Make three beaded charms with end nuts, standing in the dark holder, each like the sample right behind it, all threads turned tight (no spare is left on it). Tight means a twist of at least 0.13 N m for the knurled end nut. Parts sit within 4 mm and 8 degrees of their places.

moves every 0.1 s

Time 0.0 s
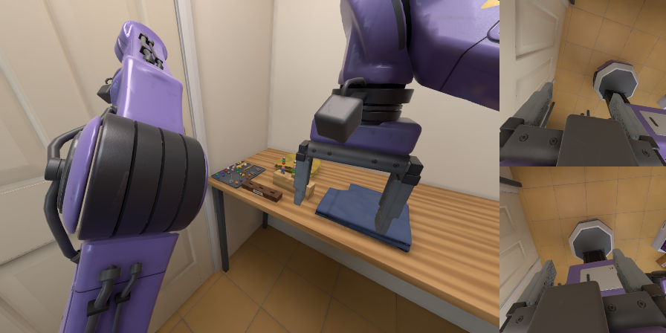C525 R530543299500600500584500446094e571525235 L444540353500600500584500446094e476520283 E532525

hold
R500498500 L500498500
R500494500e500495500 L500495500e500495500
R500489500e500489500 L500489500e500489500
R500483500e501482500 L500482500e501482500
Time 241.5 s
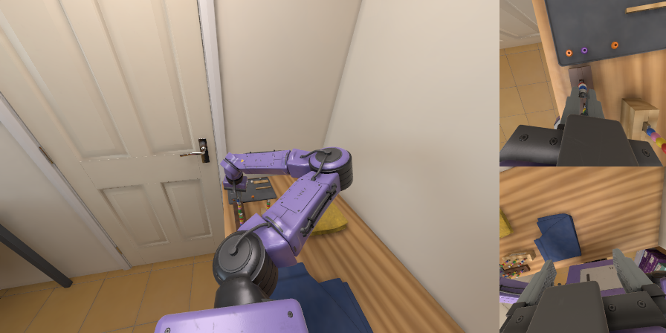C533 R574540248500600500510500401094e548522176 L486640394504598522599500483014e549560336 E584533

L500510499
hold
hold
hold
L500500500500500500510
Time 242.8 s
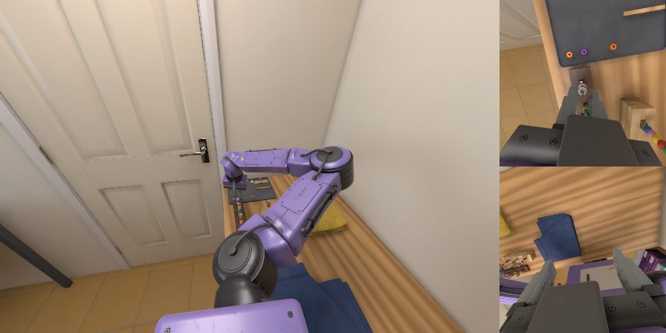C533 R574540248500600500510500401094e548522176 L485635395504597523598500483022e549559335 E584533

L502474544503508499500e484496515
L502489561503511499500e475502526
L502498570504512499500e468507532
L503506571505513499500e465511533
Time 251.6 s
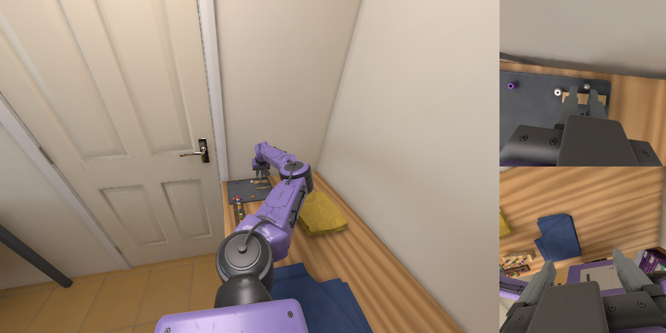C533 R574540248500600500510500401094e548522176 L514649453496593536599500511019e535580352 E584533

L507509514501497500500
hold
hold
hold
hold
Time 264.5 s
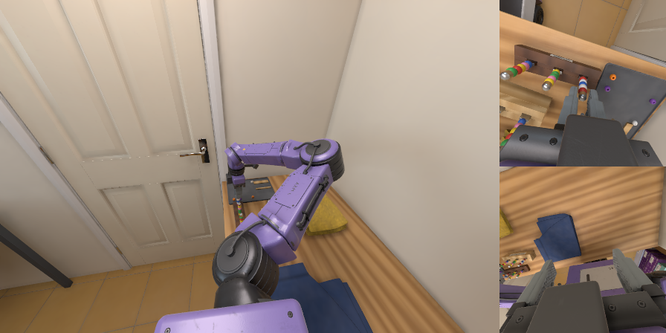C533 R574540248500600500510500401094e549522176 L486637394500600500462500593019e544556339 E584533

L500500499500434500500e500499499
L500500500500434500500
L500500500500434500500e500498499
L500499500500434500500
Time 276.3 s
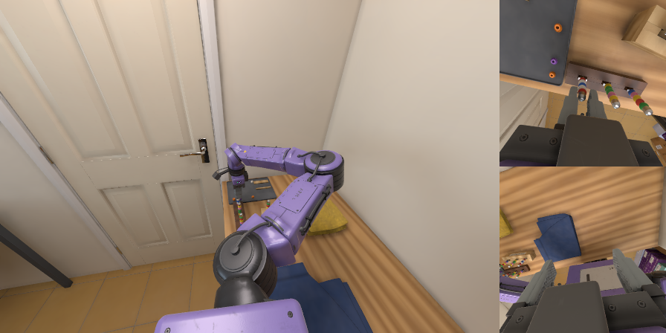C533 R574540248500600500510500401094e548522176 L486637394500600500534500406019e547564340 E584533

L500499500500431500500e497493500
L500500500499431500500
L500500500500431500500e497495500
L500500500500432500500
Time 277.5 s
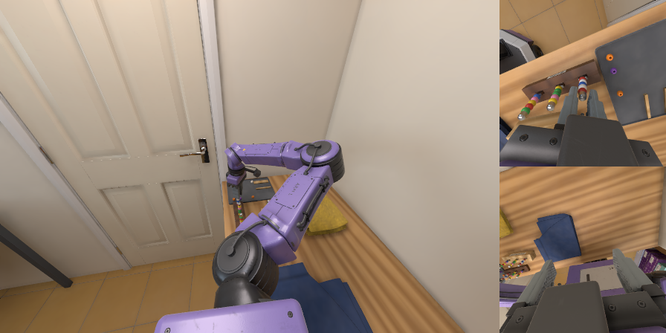C533 R574540248500600500510500401094e548522176 L486637394500600500528500596019e545557339 E584533

L500499500500432500500e499498500
L500499500500432500500
L500499500500432500500e499498500
L500500500500431500500
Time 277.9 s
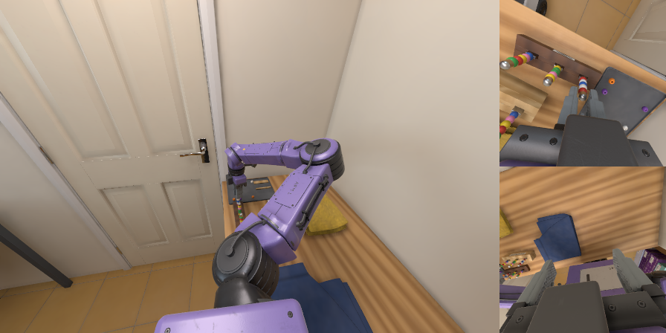C533 R574540248500600500510500401094e548522176 L486637394500600500449500586019e544556339 E584533

L500500500500431500500e499499500
L500500499500431500500
L500500500500431500500e500500500
L500500500500435500496
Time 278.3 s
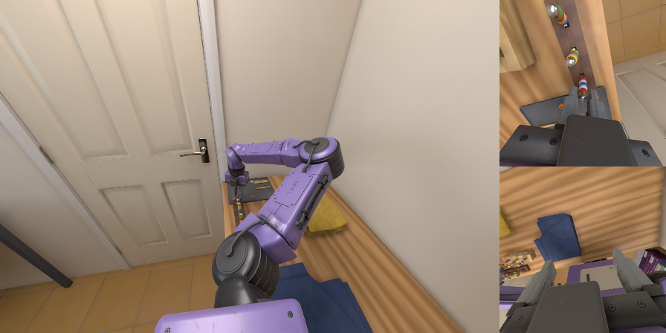C533 R574540248500600500510500401094e548522176 L486637394500600500402500519019e543555339 E584533

L500500500500454500500
L500500500500479500492
L500500499500514500500e501502500
L500500499500542500500
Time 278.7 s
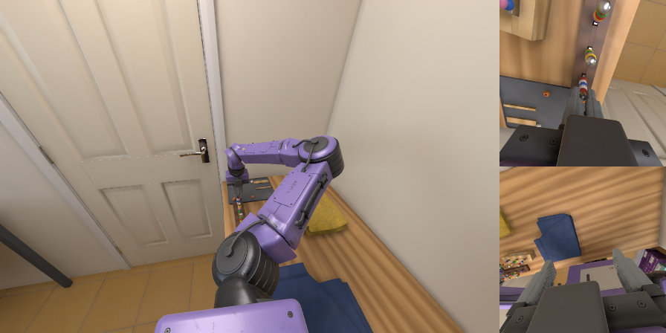C533 R574540248500600500510500401094e548522176 L486637394500600500401500485012e543554339 E584533

L500500499500561500500e502504500
L500500500500567500500
L500500500500568500500e502503500
L500500500501568500500e502503500
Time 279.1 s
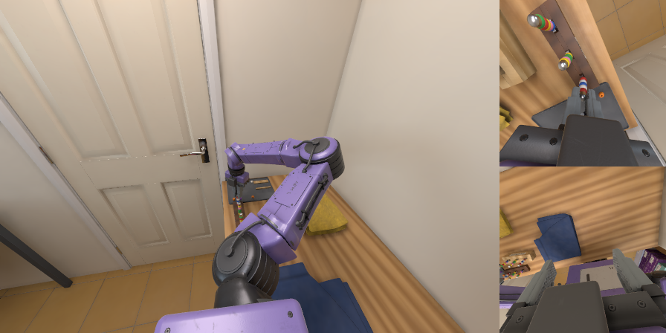C533 R574540248500600500510500401094e548521176 L486637394500600500418500557012e544555339 E584533

L500500500501568500500
L500500500500568500500e502505501
L500500500500568500500
L500500500500568500500e502505501
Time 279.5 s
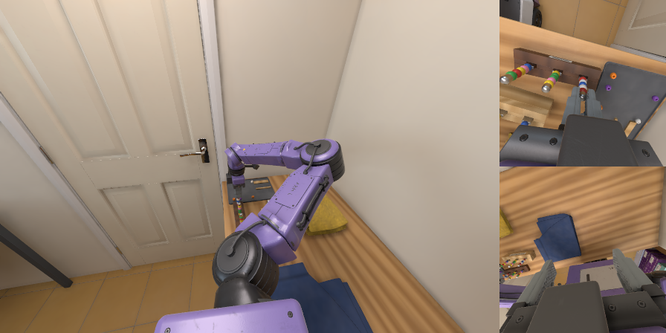C533 R574540248500600500510500401094e548522176 L486637394500600500487500599012e544557339 E584533

L500500500500568500500
L500500500500568500500e502506501
L500500500500568500500
L500500500500568500500e503506500
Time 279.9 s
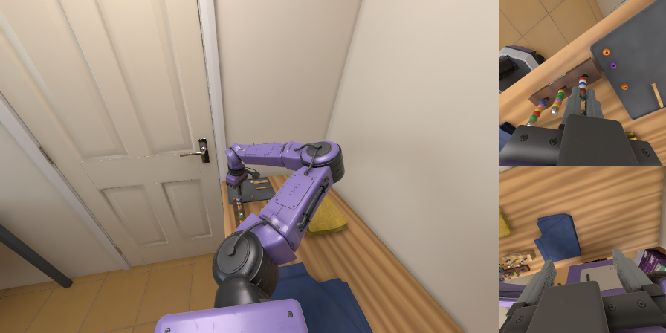C533 R574540248500600500510500401094e548522176 L486637394500600500564500577012e545558340 E584533

L500500500500568500500
L500500500500568500500e503506500
L500500500500568500500e503506500
L500500500500568500500e504508500
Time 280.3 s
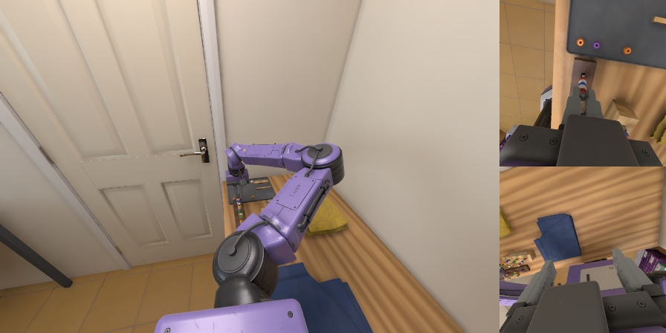C533 R574540248500600500510500401094e548522176 L486637394500600500600500505012e546560340 E584533

L500500500500568500500
L500500500500568500500e503509501
L500500499500568500500
L500500499500568500500e504509500
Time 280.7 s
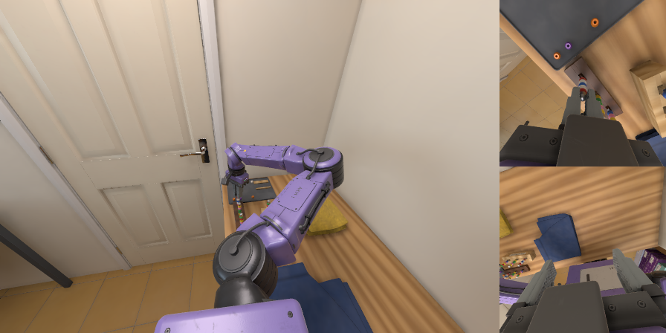C533 R574540248500600500510500401094e548522176 L486637394500600500572500430012e547562340 E584533

L500500499501568500500
L500500500500568500500e503511501
L500500500500568500500
L500500500500568500500e503512501
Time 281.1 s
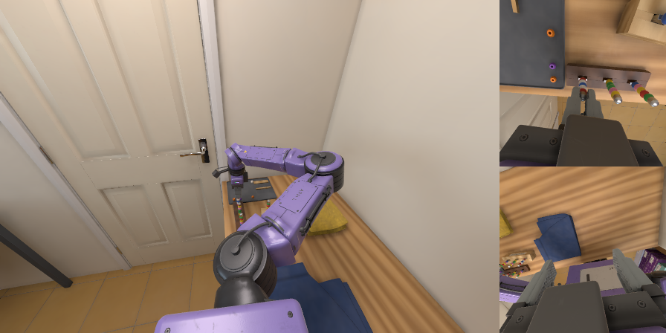C533 R574540248500600500510500401094e548522176 L486637394500600500497500400012e548566340 E584533

L500500500500568500500
L500500500500564500500e503510500
L500500500500545500500
L500500500500523500500
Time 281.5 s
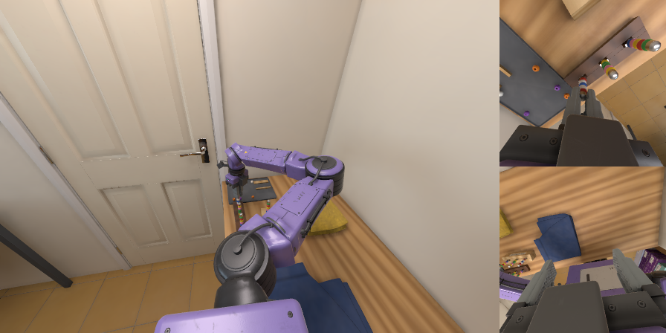C533 R574540248500600500510500401094e548522176 L486637394500600500430499429012e549569340 E584533

hold
hold
hold
L500500500501481500510e499497500
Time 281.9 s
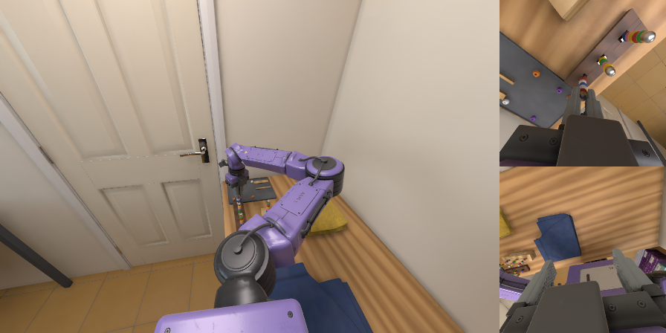C533 R574540248500600500510500401094e548522176 L486637394500600500426499433012e549569340 E584533

L500500500501462500507e498494500
L500500499500444500500e498493500
L500499499500436500500
L500499500500433500500e497491500
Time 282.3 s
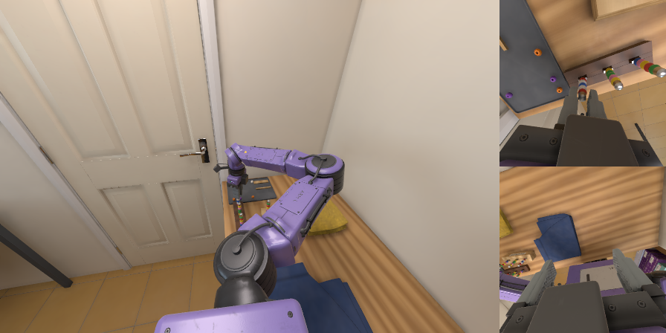C533 R574540248500600500510500401094e548522176 L486637394500600500473500404019e548566340 E584533

L500500500500432500500
L500500500500431500500e497492500
L500500500500431500500
L500500500500431500500e497493500
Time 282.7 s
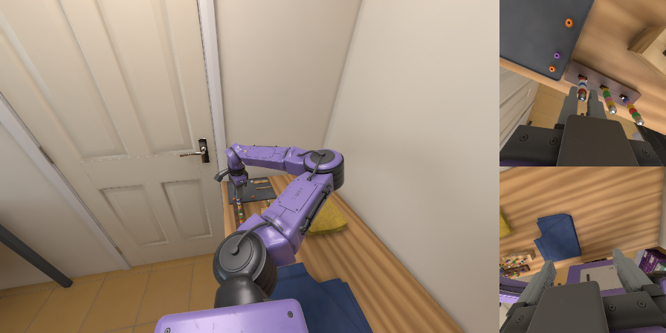C533 R574540248500600500510500401094e548522176 L486637394500600500553500415019e547563340 E584533

L500500500500432500500
L500499499500432500500e497494500
L500499500500431499500
L500499500500431500500e498495500
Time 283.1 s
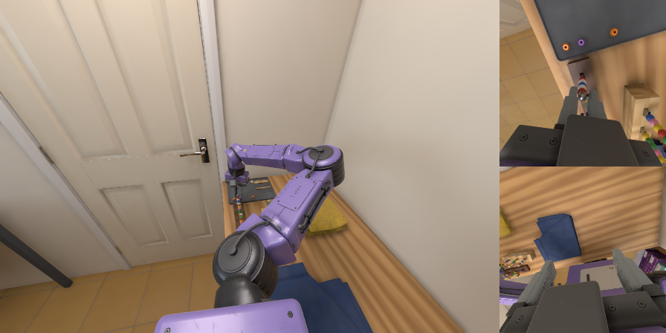C533 R574540248500600500510500401094e548522176 L486637394500600500598500482019e546560340 E584533

L500500500500431500500
L500500500500432500500e499498500
L500500500500431500500
L500500499500431500500e498496500
